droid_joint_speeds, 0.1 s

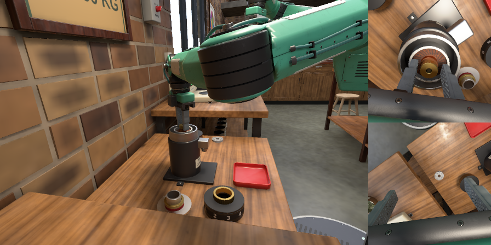R joints 107 17 -79 110 111 -99 96, 424 19 467, 0 0 -100, 0 100 0, 110. L joints 63 63 -69 106 77 -89 105, 546 375 194, 1 0 -100, -90 44 -1, 37. Torso joints 696. Camera 119 901 429, 59 -74 -32, -79 -61 -6

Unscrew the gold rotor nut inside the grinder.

[0.00, 0.00, 0.00, 0.00, 0.00, 0.00, 0.00, 0.00, 0.05, 0.02, -0.05, 0.02, 0.02, 0.02, -2.19, 0.66, -0.003]
